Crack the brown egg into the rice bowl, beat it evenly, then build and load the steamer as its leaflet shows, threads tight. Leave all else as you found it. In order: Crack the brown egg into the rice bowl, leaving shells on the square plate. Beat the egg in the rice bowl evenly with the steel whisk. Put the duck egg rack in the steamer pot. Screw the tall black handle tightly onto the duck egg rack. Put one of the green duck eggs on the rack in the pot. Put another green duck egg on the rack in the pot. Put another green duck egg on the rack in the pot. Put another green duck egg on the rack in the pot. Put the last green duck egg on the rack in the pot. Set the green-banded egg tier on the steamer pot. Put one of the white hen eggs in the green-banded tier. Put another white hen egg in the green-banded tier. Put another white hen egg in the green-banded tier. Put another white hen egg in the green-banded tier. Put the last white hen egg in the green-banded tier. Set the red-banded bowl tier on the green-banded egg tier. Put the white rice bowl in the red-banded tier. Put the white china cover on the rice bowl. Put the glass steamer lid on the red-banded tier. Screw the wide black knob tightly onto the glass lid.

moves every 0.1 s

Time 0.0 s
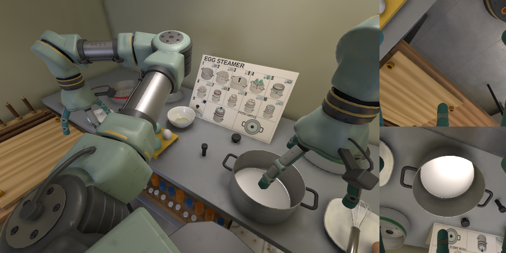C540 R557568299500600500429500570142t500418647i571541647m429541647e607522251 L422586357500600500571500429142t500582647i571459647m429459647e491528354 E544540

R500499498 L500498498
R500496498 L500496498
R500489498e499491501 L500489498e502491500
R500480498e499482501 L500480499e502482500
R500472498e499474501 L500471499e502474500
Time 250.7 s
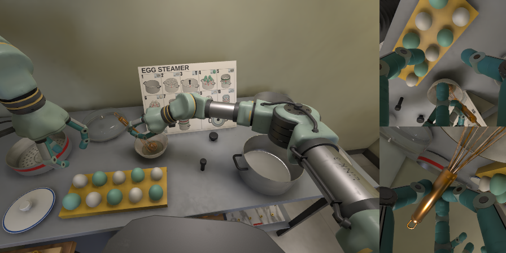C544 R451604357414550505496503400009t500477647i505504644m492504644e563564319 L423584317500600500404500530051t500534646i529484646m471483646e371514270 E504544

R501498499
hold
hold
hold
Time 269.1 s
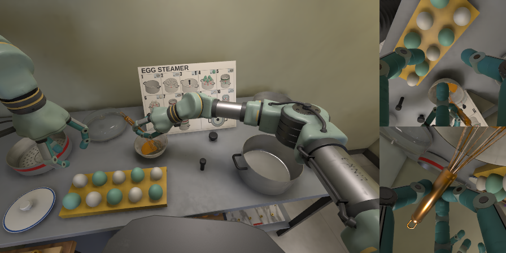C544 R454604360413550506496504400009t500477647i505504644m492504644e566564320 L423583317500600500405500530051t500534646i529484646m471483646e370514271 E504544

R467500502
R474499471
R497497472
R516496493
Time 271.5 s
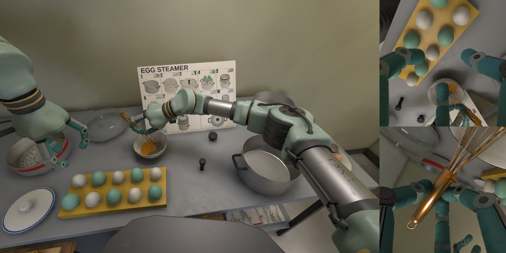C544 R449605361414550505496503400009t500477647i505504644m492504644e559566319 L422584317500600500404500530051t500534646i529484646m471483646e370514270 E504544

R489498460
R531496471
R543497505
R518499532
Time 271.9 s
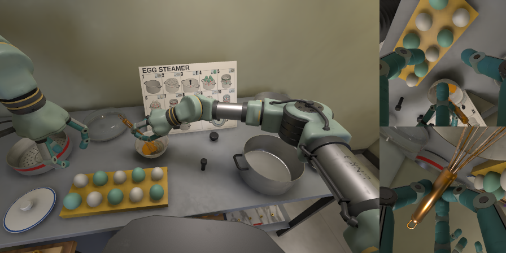C544 R456604356414550506495504400009t500477647i505504644m492504644e568562320 L423584317500600500404500530051t500534646i529484646m471483646e371514271 E504544

R481500534
R463500499
R474499466
R514497463
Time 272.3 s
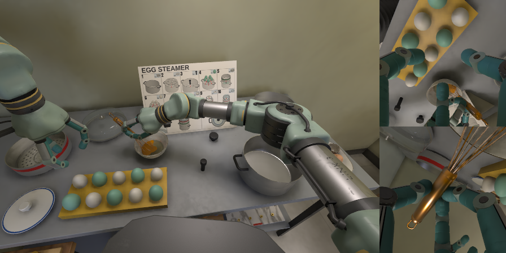C544 R446605356414550505496503400009t500477647i505504644m492504644e559564319 L422584317501600500404501530051t500534646i529484646m471483646e371514269 E504544

R543496490
R531497523
R495499540
R467500515
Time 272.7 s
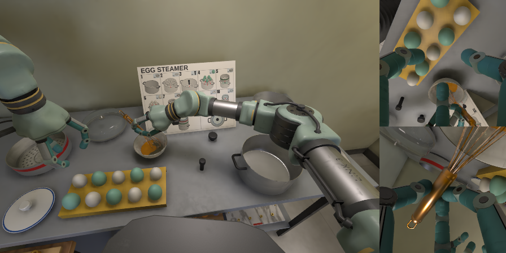C544 R451604362413550505496503400009t500477647i505504644m492504644e563565320 L422584317500600500405500530051t500534646i529483646m471483646e370514271 E504544

R464500475
R497498460
R538496476
R541497512
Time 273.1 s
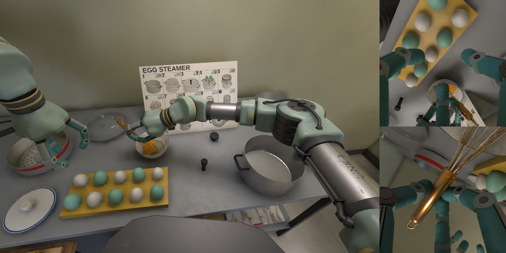C544 R454604353414550506496504400009t500477647i505504644m492504644e565562320 L423584317501600500404501530051t500534646i529484646m471483646e372514271 E504544

R511498536
R475500529
R462499491
R481499463
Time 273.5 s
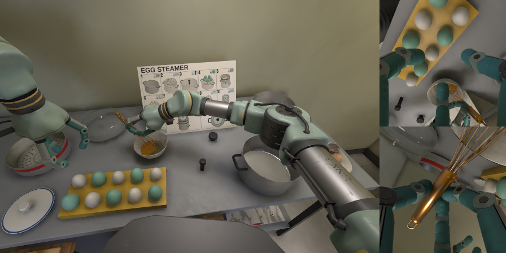C544 R447605358414550505496503400009t500477647i505504644m492504644e558565319 L422584317500600500404500530051t500534646i529484646m471483646e371514270 E504544

R523497467
R544497497
R525498528
R488499538
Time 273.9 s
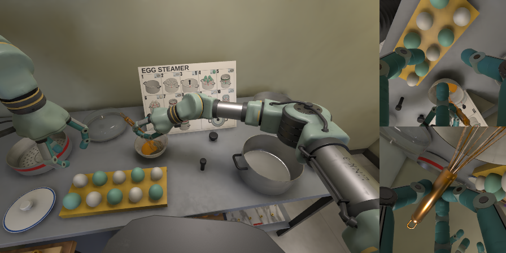C544 R454604359414550506496504400009t500477647i505504644m492504644e567563320 L423583317500600500404500530051t500534646i529483646m471483646e370514271 E504544

R465500508
R468499470
R505498461
R541496482
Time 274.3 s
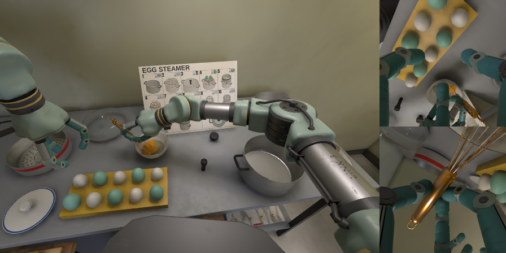C544 R449604353414550505496504400009t500477647i505504644m492504644e561562320 L423584317501600500404501529051t500534646i529484646m471483646e372514270 E504544

R537497518
R503498539
R470500523
R461500482
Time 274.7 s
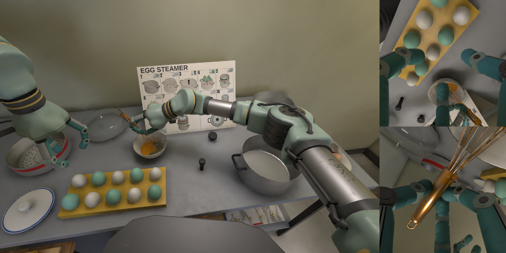C544 R449604361413550505496503400009t500477647i505504644m492504644e559566319 L422584317500600500404500530051t500534646i529484646m471483646e370514270 E504544

R489499460
R531496470
R544497505
R518498533
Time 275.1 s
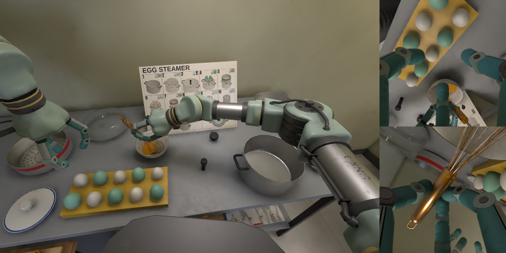C544 R456604355414550506496504400009t500477647i505504644m492504644e568562320 L423584317500600500404500530051t500534646i529484646m471483646e371514271 E504544

R482500535
R467500503
R474499471
R497497472
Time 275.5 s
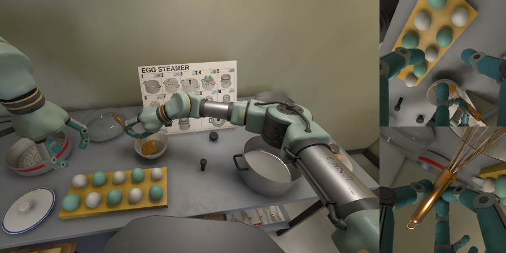C544 R447605355414550505496503400009t500477647i505504644m492504644e559564319 L423584317501600500404501530051t500534646i529484646m471483646e372514270 E504544

R516496492
R520497507
hold
hold
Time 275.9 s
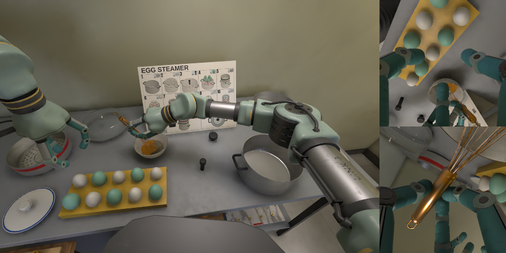C544 R451604357414550505496503400009t500477647i505504644m492504644e562564320 L423584317500600500405500530051t500534646i529484646m471483646e370514271 E504544

hold
hold
hold
hold
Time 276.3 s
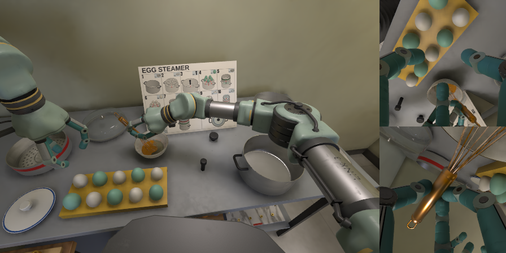C544 R451604357414550505496503400009t500477647i505504644m492504644e563564320 L423584317500600500404500530051t500534646i529484646m471483646e371514270 E504544

hold
hold
hold
R498499511
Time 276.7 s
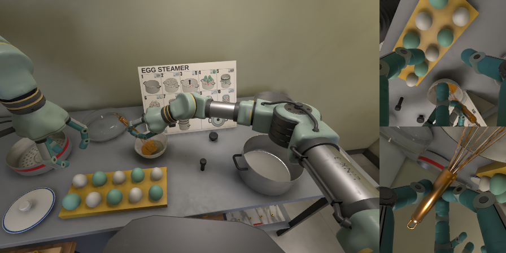C544 R451604357414550505496503400009t500477647i505504644m492504644e563564320 L423584317500600500404500530051t500534646i529484646m471483646e371514270 E504544

R495499518
R485498498
R482498468
R511497464
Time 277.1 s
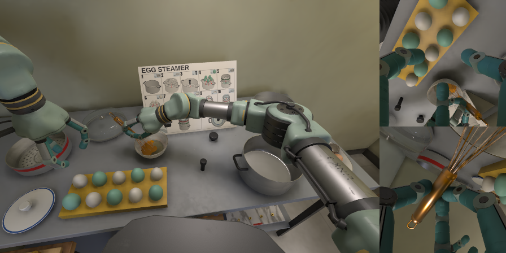C544 R446604354414550505496503400009t500477647i505504644m492504644e559564319 L423584317500600500404500530051t500534646i529484646m471483646e371514270 E504544

R544498485
R540498519
R505498539
R472499535
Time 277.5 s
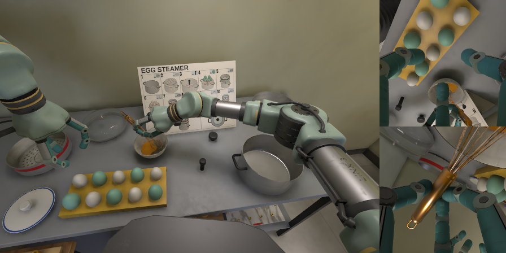C544 R455604359414550506496504400009t500477647i505504644m492504644e566564320 L423584317500600500404500530051t500534646i529483646m471483646e370514271 E504544

R461499496
R472499459
R514497458
R549497485
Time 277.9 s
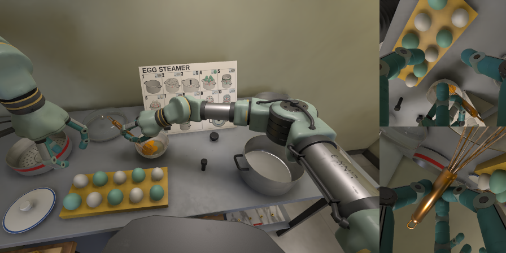C544 R450604352414550505496504400009t500477647i505504644m492504644e562562320 L423584317501600500404501529051t500534646i529484646m471483646e372514270 E504544

R540498520
R502499540
R469500532
R460499492
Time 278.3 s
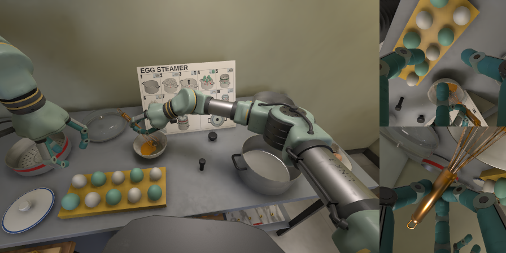C544 R449605363413550505496503400009t500477647i505504644m492504644e559566319 L422584317500600500404500530051t500534646i529484646m471483646e370514270 E504544

R475498458
R519496460
R550497489
R537498523
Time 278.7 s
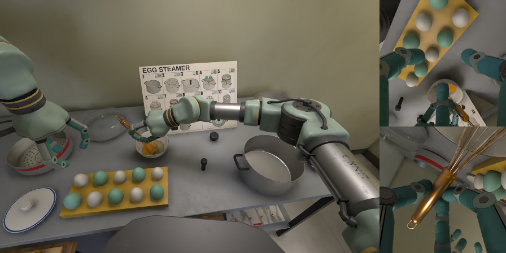C544 R453604353414550506496504400009t500477647i505504644m492504644e568561320 L423584317501600500404501530051t500534646i529484646m471483646e372514271 E504544

R498499542
R467500529
R459499487
R479498456
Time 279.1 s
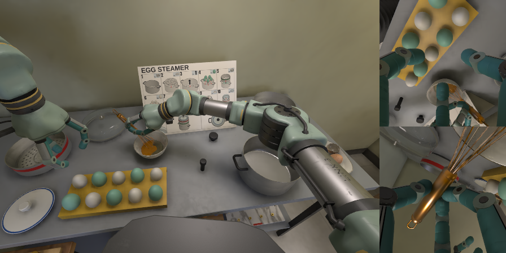C544 R448605361414550505496503400009t500477647i505504644m492504644e557565319 L422584317500600500404500530051t500534646i529484646m471483646e371514270 E504544

R524496461
R552497493
R534498525
R494499543
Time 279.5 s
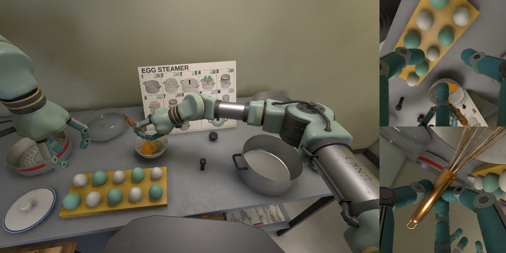C544 R456604358413550506495504400009t500477647i505504644m492504644e568563320 L423583317500600500405500530051t500534646i529483646m471483646e370514271 E504544

R465500525
R460499483
R483498455
R529496464
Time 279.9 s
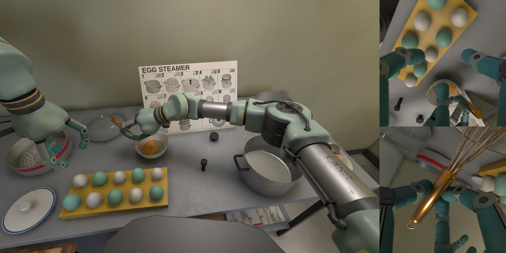C544 R446605353414550505496503400009t500477647i505504644m492504644e559563319 L423584317501600500404501529051t500534646i529484646m471483646e372514270 E504544

R552497497
R531498528
R490499544
R464500522
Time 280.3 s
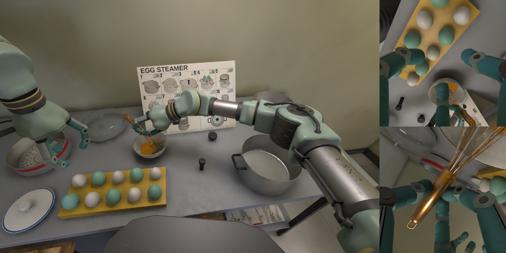C544 R452604362413550505496503400009t500477647i505504644m492504644e563565319 L422584317500600500405500530051t500534646i529483646m471483646e369514271 E504544

R460500478
R488498453
R534496466
R551497501
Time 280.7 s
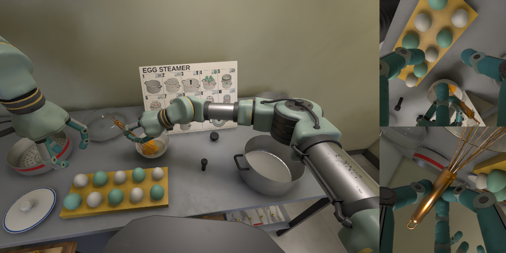C544 R452604352414550506496504400009t500477647i505504644m492504644e564561320 L423584317501600500404501530051t500534646i529484646m471483646e372514271 E504544

R527498530
R486499544
R463500518
R460500474
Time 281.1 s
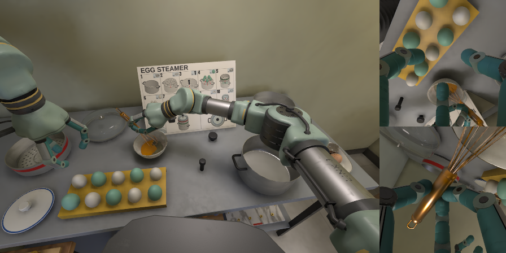C544 R448605362414550505496503400009t500477647i505504644m492504644e558566319 L422584317500600500404500530051t500534646i529484646m471483646e370514270 E504544

R492498453
R538496469
R552497505
R523498533
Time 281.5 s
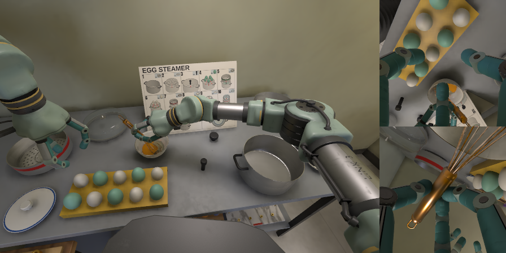C544 R456604355414550506496504400009t500477647i505504644m492504644e569562320 L423584317500600500404500530051t500534646i529484646m471483646e371514271 E504544

R483499544
R464500516
R467499473
R489498462
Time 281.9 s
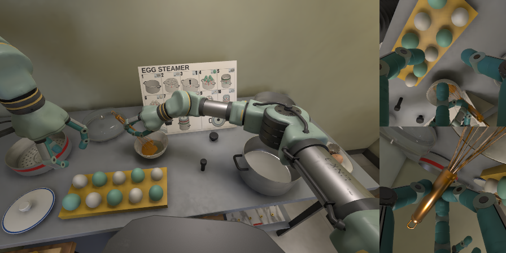C544 R446605357414550505496503400009t500477647i505504644m492504644e558565319 L423584317501600500404501530051t500534646i529484646m471483646e372514269 E504544

R514496482
R523497505
hold
R504499503
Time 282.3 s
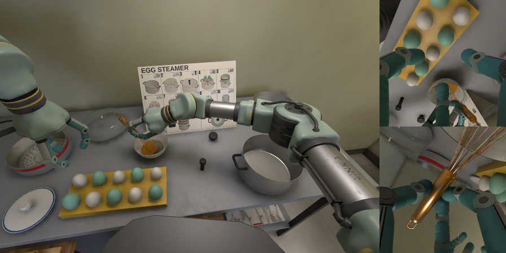C544 R450604357413550506496504400009t500477647i505504644m492504644e562563320 L423584317500600500404500530051t500534646i529483646m471483646e370514271 E504544

hold
hold
hold
hold
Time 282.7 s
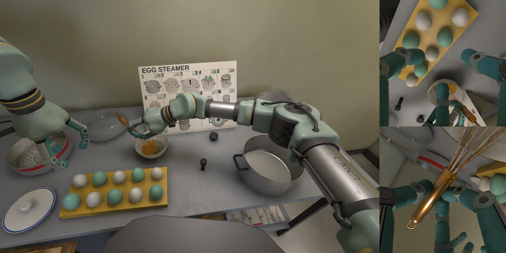C544 R451604357414550505496503400009t500477647i505504644m492504644e563563320 L423584317500600500404500530051t500534646i529484646m471483646e371514270 E504544

hold
hold
hold
hold
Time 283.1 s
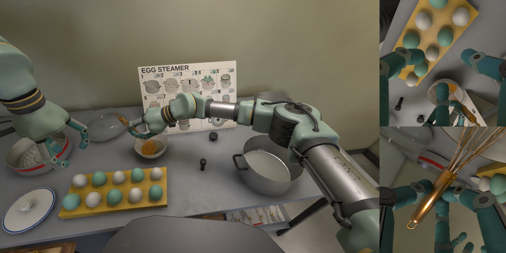C544 R451604357414550505496503400009t500477647i505504644m492504644e563564320 L423584317500600500404500530051t500534646i529484646m471483646e371514270 E504544

hold
R499498512
R495498520
R484499498
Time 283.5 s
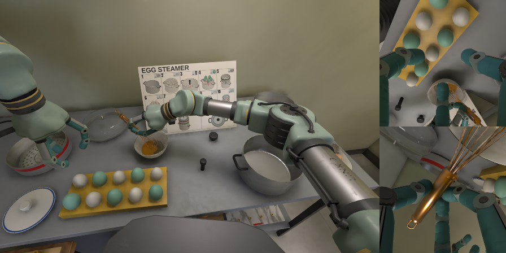C544 R449604361414550505496503400009t500477647i505504644m492504644e560565320 L423584317500600500404500530051t500534646i529484646m471483646e371514270 E504544

R479499466
R511498461
R548497484
R544498519
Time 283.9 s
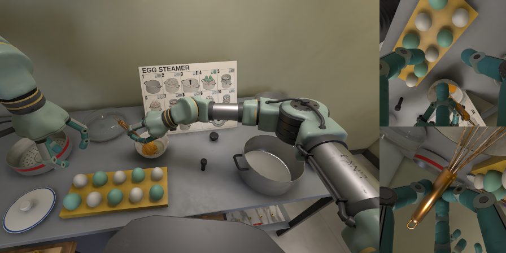C544 R455604353414550506495504400009t500477647i505504644m492504644e567561320 L423584317501600500404501530051t500534646i529484646m471483646e372514271 E504544

R508498539
R471499541
R460499505
R464499461
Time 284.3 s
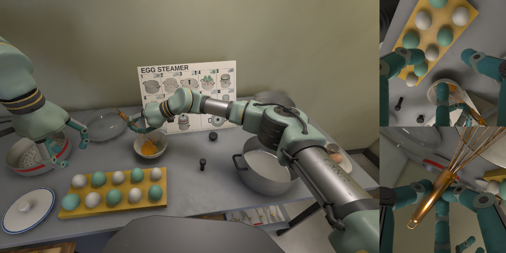C544 R447605361414550505496503400009t500477647i505504644m492504644e557566319 L422584317500600500404501530051t500534646i529484646m471483646e371514270 E504544

R504498451
R549496473
R552497512
R517498536
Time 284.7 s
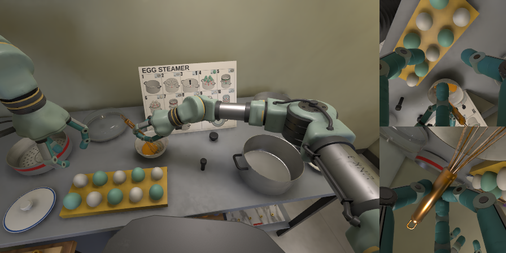C544 R457604355414550506495504400009t500477647i505504644m492504644e569562320 L423584317500600500404500530051t500534646i529484646m471483646e371514271 E504544

R476500546
R460500514
R461499468
R494497449
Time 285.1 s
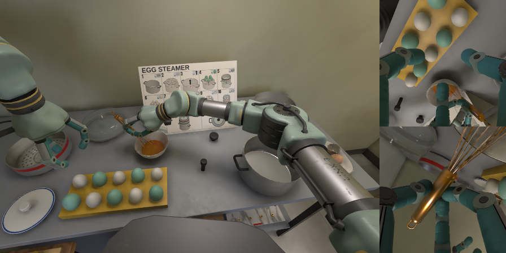C544 R446605359414550505496503400009t500477647i505504644m492504644e557565319 L423584317501600500404501530051t500534646i529484646m471483646e371514269 E504544

R543496468
R555497506
R526499533
R482499547
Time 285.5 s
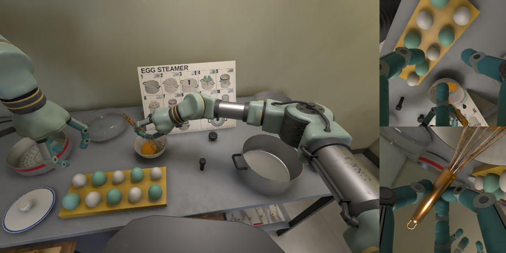C544 R455604359413550506496504400009t500477647i505504644m492504644e567563319 L422583317500600500405500530051t500534646i529483646m471483646e370514271 E504544

R461500522
R459499477
R486498449
R534496462
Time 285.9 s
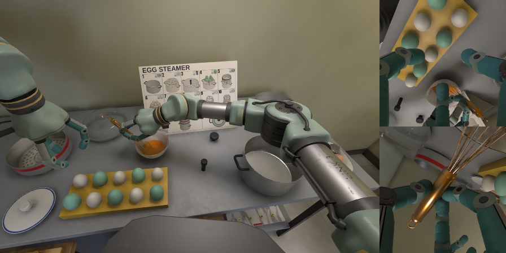C544 R446605353414550505496504400009t500477647i505504644m492504644e559563320 L423584317501600500404501529051t500534646i529484646m471483646e372514270 E504544

R557497497
R534498529
R491499545
R463500530
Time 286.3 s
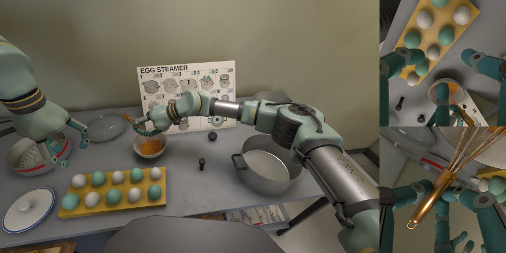C544 R454604360413550505496504400009t500477647i505504644m492504644e563565320 L422584317500600500405500530051t500534646i529483646m471483646e369514271 E504544

R459499486
R477498452
R524496458
R556497489
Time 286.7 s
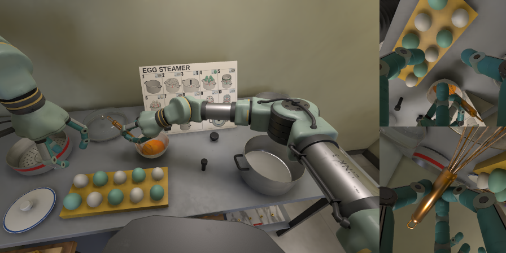C544 R450604352414550505496504400009t500477647i505504644m492504644e562561320 L423584317501600500404501530051t500534646i529484646m471483646e372514270 E504544

R541498524
R499500543
R466500537
R458499496
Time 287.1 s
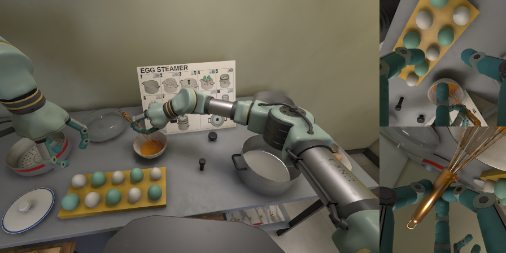C544 R451604363413550505496503400009t500477647i505504644m492504644e559566319 L422584317500600500405500530051t500534646i529484646m471483646e370514270 E504544

R470498455
R514497453
R554496481
R547497519
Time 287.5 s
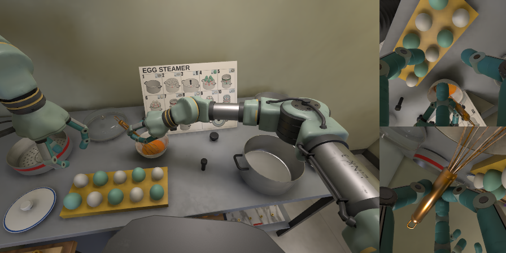C544 R456604353414550506495504400009t500477647i505504644m492504644e567561320 L423584317500600500404500530051t500534646i529484646m471483646e372514271 E504544

R508499540
R470500542
R459500505
R464498460
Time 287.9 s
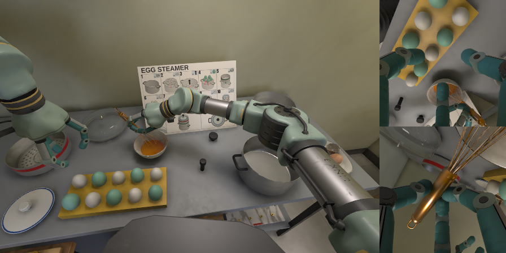C544 R447605361414550505496503400009t500477647i505504644m492504644e557566319 L422584317500600500404501530051t500534646i529484646m471483646e371514270 E504544

R504497450
R550496474
R553498513
R517499537
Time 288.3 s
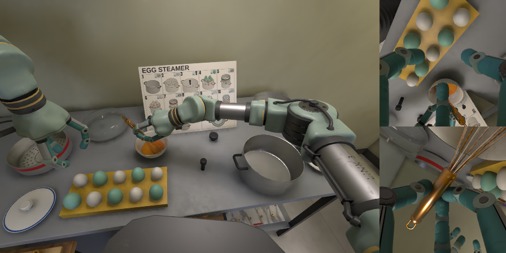C544 R457604354414550506495504400009t500477647i505504644m492504644e570562320 L423584317500600500404500530051t500534646i529484646m471483646e371514271 E504544

R476500546
R462500516
R467499472
R487497457
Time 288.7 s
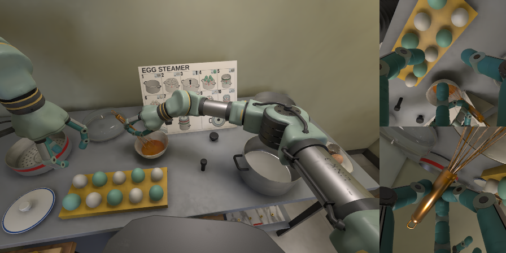C544 R447605360414550505496503400009t500477647i505504644m492504644e558565319 L423584317501600500404501530051t500534646i529484646m471483646e371514269 E504544

R513496478
R524497503
R518499510
hold
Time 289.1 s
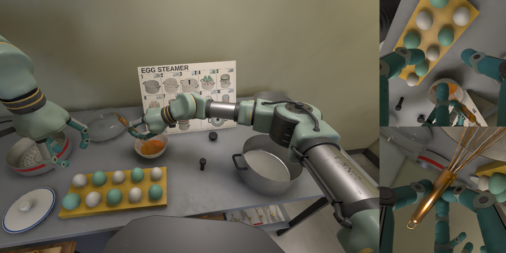C544 R451604357414550505496503400009t500477647i505504644m492504644e562563320 L423584317500600500405500530051t500534646i529483646m471483646e370514271 E504544

hold
hold
hold
R503498498
